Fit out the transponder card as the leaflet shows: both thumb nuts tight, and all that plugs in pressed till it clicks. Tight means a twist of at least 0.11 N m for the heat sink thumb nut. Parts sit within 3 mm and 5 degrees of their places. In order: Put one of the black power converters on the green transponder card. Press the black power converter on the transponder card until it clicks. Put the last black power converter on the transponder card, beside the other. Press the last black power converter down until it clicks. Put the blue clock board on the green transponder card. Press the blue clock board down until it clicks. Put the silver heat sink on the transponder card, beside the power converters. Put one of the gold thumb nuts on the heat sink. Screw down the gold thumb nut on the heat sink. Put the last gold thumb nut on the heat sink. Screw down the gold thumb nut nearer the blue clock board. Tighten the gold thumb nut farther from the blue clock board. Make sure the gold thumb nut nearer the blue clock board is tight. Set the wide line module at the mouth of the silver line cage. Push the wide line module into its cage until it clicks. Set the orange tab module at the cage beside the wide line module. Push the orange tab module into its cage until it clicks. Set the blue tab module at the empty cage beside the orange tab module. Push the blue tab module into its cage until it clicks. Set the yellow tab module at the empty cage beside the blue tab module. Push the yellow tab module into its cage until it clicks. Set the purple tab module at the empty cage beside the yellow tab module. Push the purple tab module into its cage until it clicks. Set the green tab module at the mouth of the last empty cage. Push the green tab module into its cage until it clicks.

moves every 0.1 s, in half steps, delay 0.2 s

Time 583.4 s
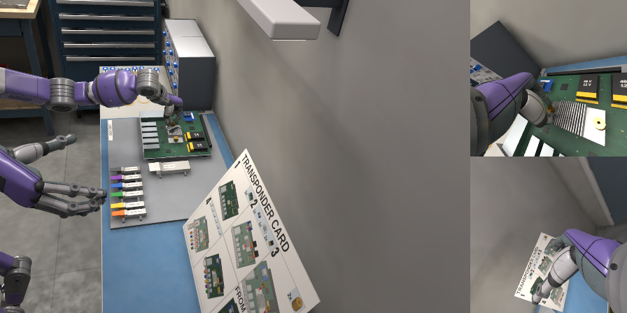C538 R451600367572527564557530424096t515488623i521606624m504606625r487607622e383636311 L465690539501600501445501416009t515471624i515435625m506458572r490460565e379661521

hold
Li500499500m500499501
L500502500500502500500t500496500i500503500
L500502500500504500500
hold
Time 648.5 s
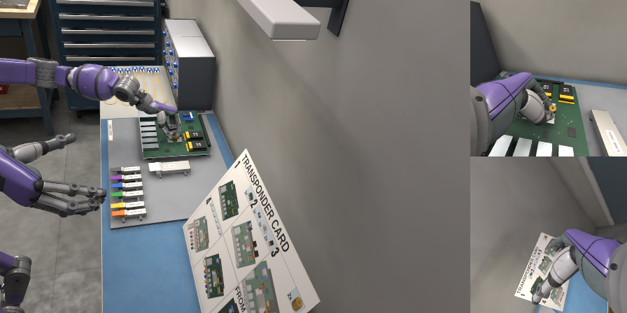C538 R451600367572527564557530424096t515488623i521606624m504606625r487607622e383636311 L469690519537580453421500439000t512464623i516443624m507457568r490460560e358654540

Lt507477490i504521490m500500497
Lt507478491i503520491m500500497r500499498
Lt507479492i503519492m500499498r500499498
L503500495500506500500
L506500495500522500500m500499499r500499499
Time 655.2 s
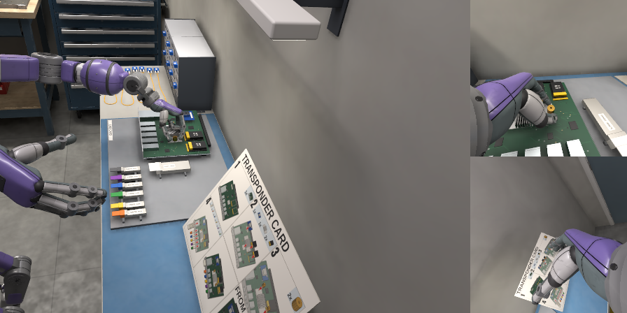C538 R451600366572527564557530424096t515488623i521606624m504606625r487607622e383637311 L470691518526580446410500456012t516472624i515435625m507456569r490459563e360648541

L500498500500480500500m500500502r500501501
L500500503500494500500m500500502
L502500501t499500500m500500502
Lm500500502
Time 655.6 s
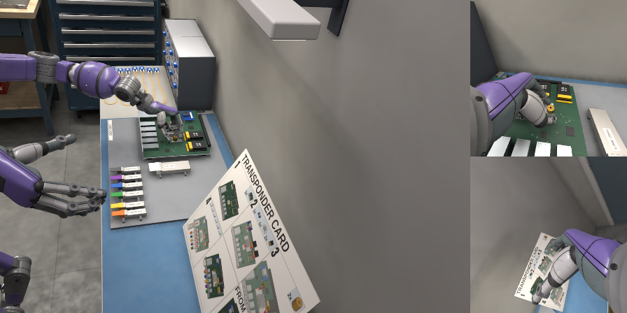C538 R451600366572527564557530424096t515488623i521606624m504606625r487607622e383636311 L470690518536580451419500441012t516472624i515434625m507457571r490460566e358649542

Lm500500502
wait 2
L500500500500502500500t500496500i500505500
hold
L500500500500502500500t500496500i500505500
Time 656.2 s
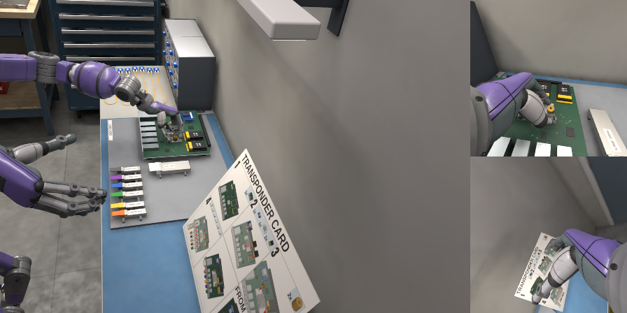C538 R451600366572527564557530424096t515488623i521606624m504606625r487607622e383636311 L470690518535580451419500442011t515472624i515435625m507457574r490460566e359649542

L500500500500504500500t500496500i500504500
L502500501500504500500
L502500501500506500500t501487496i502515495m500500499r500500499
L502500501500518500500t503472488i505528486m500500497r500500497
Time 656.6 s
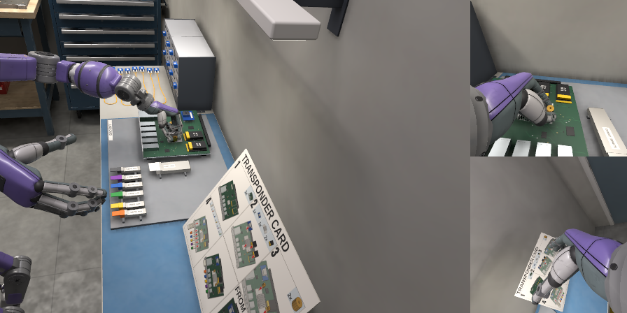C538 R451600366572527564557530424096t515488623i521606624m504606625r487607622e383636311 L470690518534580450418500443005t515468624i515439626m507457574r490460566e359649542

L503500502502532501500t504465483i507534481
L505500503502540501500t504468484i507531482m500500497r500500497
L505500503500544500500t504465482i506533481m500500497r500500497
L505500503498548499500t504467483i506531482m500500497
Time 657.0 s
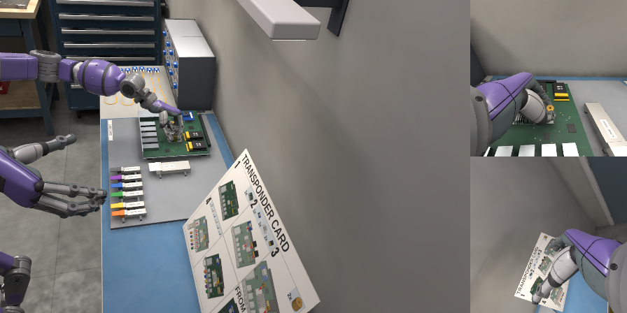C538 R451600366572527564557530424096t515488623i521606624m504606625r487607622e383636311 L470691518523580445408500461001t516466624i516443625m507457571r490460563e362648541

L505500503500548500500t503469485i506529484m500500497r500499497
L506498502500548500500t501472487i505526487m500500497r500499497
L506498499500546500500t499475489i504522489m500500497
L501498498501528498500t498478491i504520491m500500497r500499498
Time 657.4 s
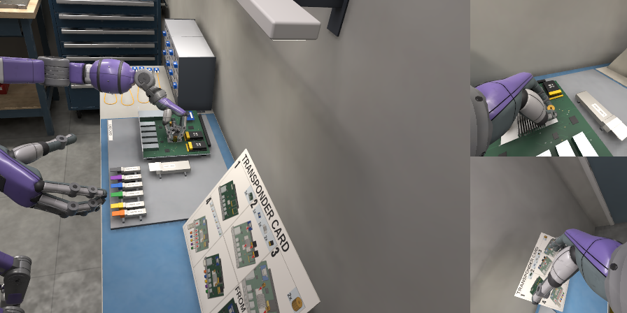C538 R451600366572527564557530424096t515488623i521606624m504606625r487607622e383636311 L471691519502580440400499496001t519466624i516443624m507457567r490459559e373649534

L498498499501510498500t497480492i503518493r500499498
Lm500499498
Lt498478491i504520491r500499499
Lt500479492
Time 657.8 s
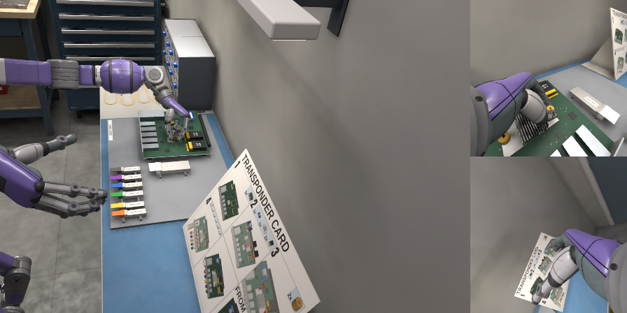C538 R451600366572527564557530424096t515488623i521606624m504606625r487607622e383636311 L470690517495580440400500509001t516465623i516443625m507456564r490458556e379647529

hold
Lt500484494i501515494
Lt500494498i500505498
Lt500501500i500499500
Lt500501500i500499500
Lt500501500i500499500
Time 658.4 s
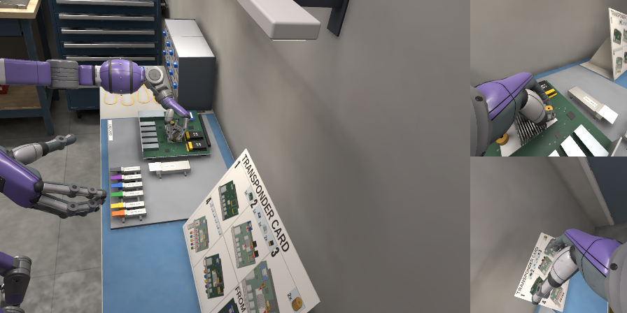C538 R451600366572527564557530424096t515488623i521606624m504606625r487607622e383636311 L470690517495580440400500509002t516466624i517442625m507456563r490457556e379647529

Lt500501500i500498500
Lt500504500i500495500m500500502r500501502
Lt499506500i499494500m500501506r500501505
Lt499505500i498494500r500501505
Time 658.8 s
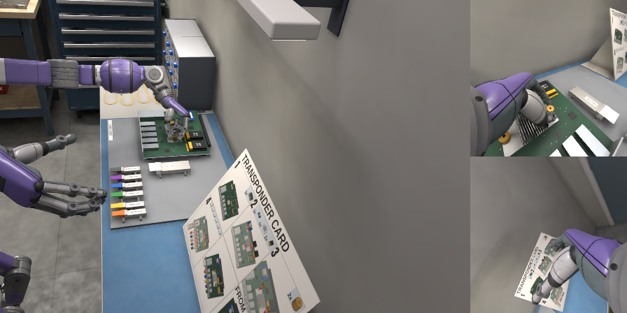C538 R451600366572527564557530424096t515488623i521606624m504606625r487607622e383636311 L470690518495580440400500508007t516469624i517439625m507456564r490458556e379647529

Lt499502500i498497500m499500506r500501506
Lm499500505r500501505
Lm499500504r500501504
Lm500500502
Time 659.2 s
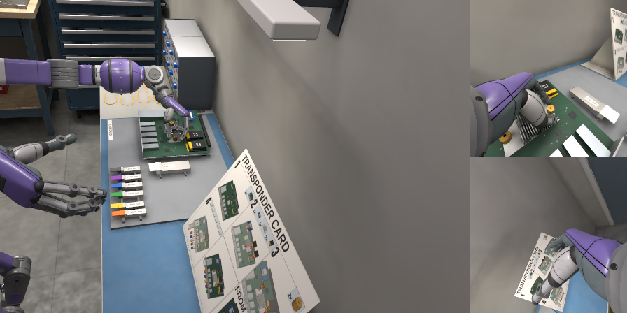C538 R451600366572527564557530424096t515488623i521606624m504606625r487607622e383636311 L470690518495580440400500508014t515473624i515433625m506457571r490459563e379647529

Lm500500502r500500501
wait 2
Lt500497500i500503500
L500500500500498500500t501485496i502515496m500500498r500500498
L500500500500496500500t500495499i500505499m500499500r501500500
Lt499504501i499496501r500500501
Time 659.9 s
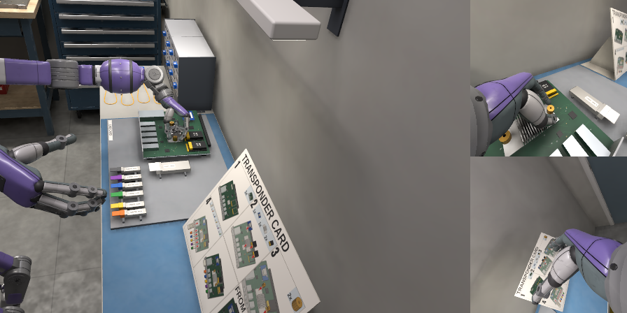C538 R451600366572527564557530424096t515488623i521606624m504606625r487607622e383636311 L470690518496580440400500508007t515469623i516437625m506457574r490460565e379647530

L500498500500496500500t499507502i499493502
L500500500500494500500m500500501
L499502502500484500500t500502500
L497500500500470500500e453502535
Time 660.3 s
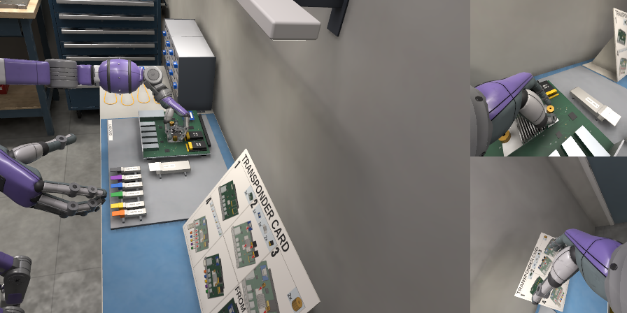C538 R451600366572527564557530424096t515488623i521606624m504606625r487607622e383636311 L470690518498580440400500504013t515473625i515434626m506456574r490460566e377648531

L494500501500462500500t501499500
L493500500500456500500t500499500
L494502498500456500500
L495500497500456500500
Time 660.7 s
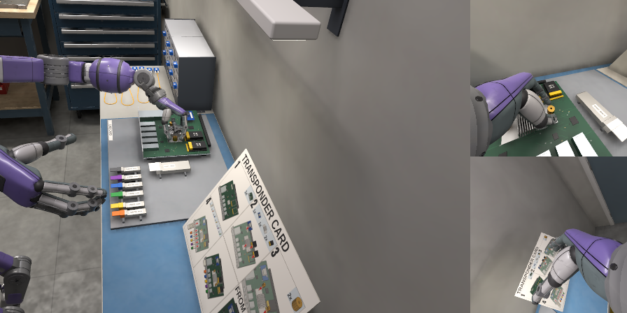C538 R451600366572527564557530424096t515488623i521606624m504606625r487607622e383637311 L470690519513580442403500477013t515473624i515433626m506456575r490460566e366648539

L495500497497456500500
L497500498497458500500
L498500499498472499500
hold
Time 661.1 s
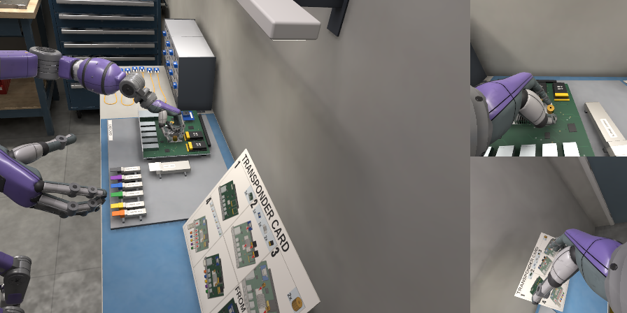C538 R451600366572527564557530424096t515488623i521606624m504606625r487607622e383637311 L470690518531580449415500448013t515473624i515433626m506456575r490460566e360646543

hold
L502498501
hold
hold
hold
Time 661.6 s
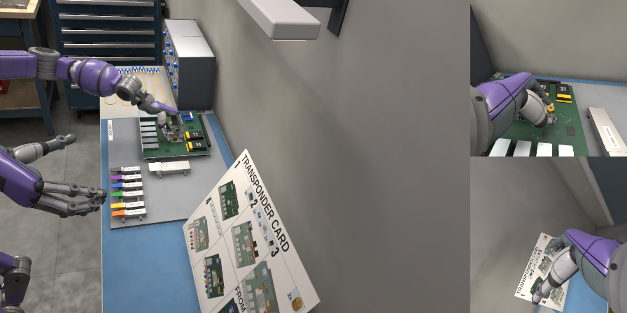C538 R451600366572527564557530424096t515488623i521606624m504606625r487607622e383637311 L470690518534580450417500444013t515473624i515433626m506456575r490460566e359646543

Lt500495500i500506500
L500500500500502500500
L500500500500504500500i501507500
Lt500496500
L499500502500502500500t501491497i502511496m500500499r500500499
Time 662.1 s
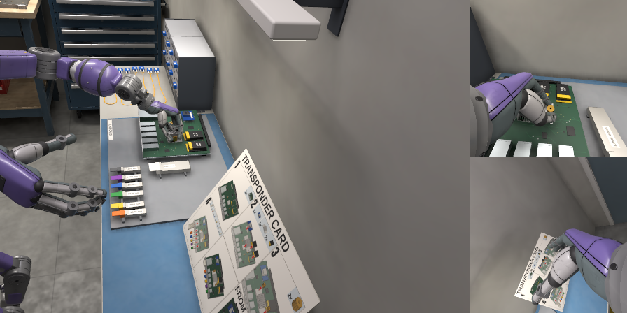C538 R451600366572527564557530424096t515488623i521606624m504606625r487607622e383637311 L470690518533580449416500445006t515469624i515439626m506456575r490460566e359646543

L500500500500506500500t502478492i504523490m500500497r500500497
L502500501500518500500t503471487i505530485
L502500504500530500500t504470486i505530484m500500497r500500497
L504500505502538501500t504469485i504531483m500500497r500500497
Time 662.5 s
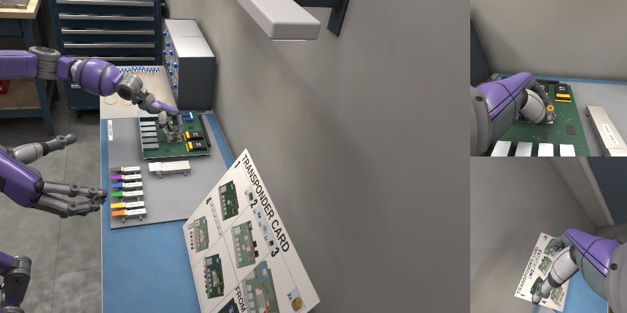C538 R451600366572527564557530424096t515488623i521606624m504606625r487607622e383637311 L470690518529580447413500451002t515466624i518442625m506456572r490459564e360645543

L505500503502542501500m500500497
L505500503500544500500t503471486i505529484m500500497r500500497
L505500503500546500500t503474488i505526487m500500497r500499497
L506498502500546500500t500480492i503519492m500500497
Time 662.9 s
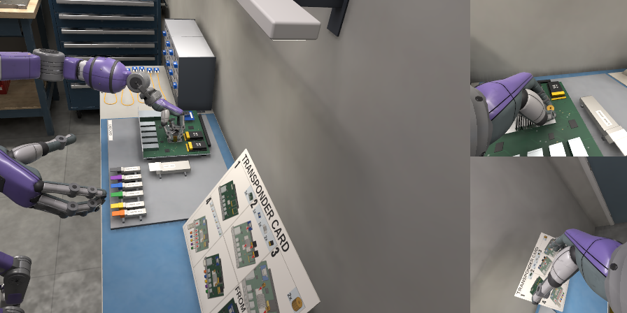C538 R451600366572527564557530424096t515488623i521606624m504606625r487607622e383636311 L470690518512580441402500480002t517466624i516443625m506456569r490459561e366647539

L504498501500544500500t499484494i503515494m500500497r500499497
L501498498500528500500t497486495i502512495m500500497
L498498499500510500500t496492497i501507498m500500497r500499498
L498498499t496489497i501509497m500499498
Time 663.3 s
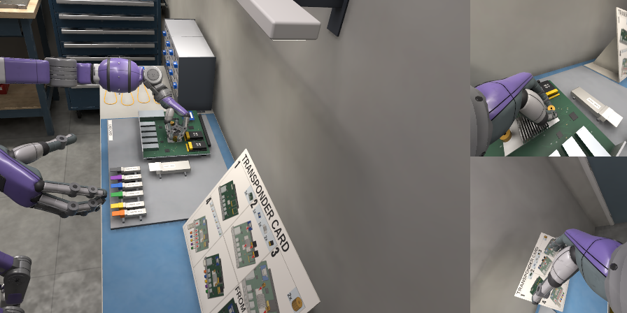C538 R451600366572527564557530424096t515488623i521606624m504606625r487607622e383636311 L471690519495580440400500508003t518467624i516442625m506456565r490458557e379646530

Lt498483494i503516494
Lt499477491i504523490
Lt500474488i505526487
L500500500500498500500t501469485i505531484r500499500
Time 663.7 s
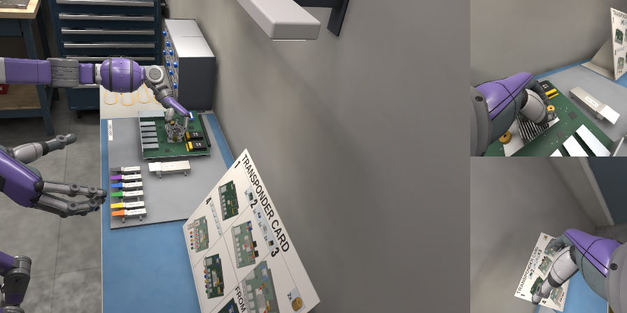C538 R451600366572527564557530424096t515488623i521606624m504606625r487607622e383636311 L471690518495580440400500508003t517466624i517442625m507455563r490457556e379646529

L498500506501482498500t503468484i504530483
L497500508500468500500i505529484
L496500509500476500500t504470485i505527485
Lt504472487i505525487
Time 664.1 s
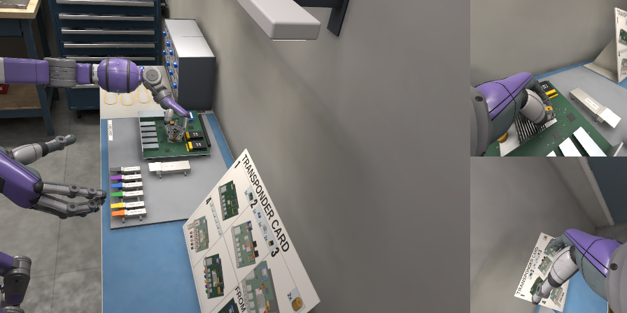C538 R451600366572526564557531424096t515488623i521606624m504606625r487607622e383637311 L470690517501580440400500497000t515465623i517445624m507455563r490457556e373647534

Lt504476489i504523488
Lt504478491i504521490
Lt503481492i503518492
L502502511500510500500t503482493i502517493
L504502512502524501500i503516493
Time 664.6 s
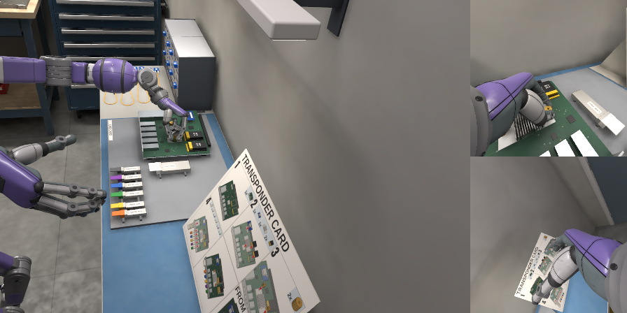C538 R451600366572527564557531424096t515488623i521606624m504606625r487607622e383637311 L470690517503580440400500494000t514465623i517444624m507455563r490457556e372648535

L505502511503530500500t503480493i503518492
L503502510501530498500
L501500508500518500500t502478491i504518492
Lt501476490i504520491
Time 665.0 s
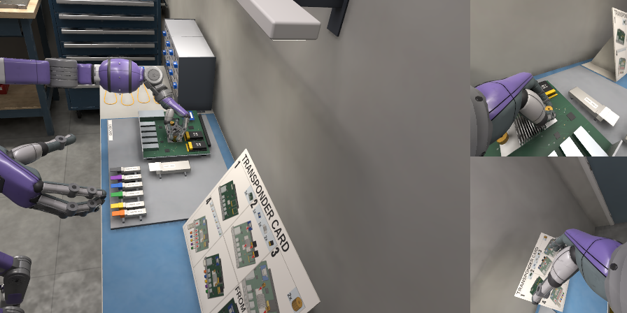C538 R451600366572527564557530424096t515488623i521606624m504606625r487607622e383636311 L471690517493580440401500512002t516466623i516444624m507455563r490457556e383645526

hold
Lt501476490i498519490
Lt502477491i502520490
Lt502484495i502512495m500500502r500501502
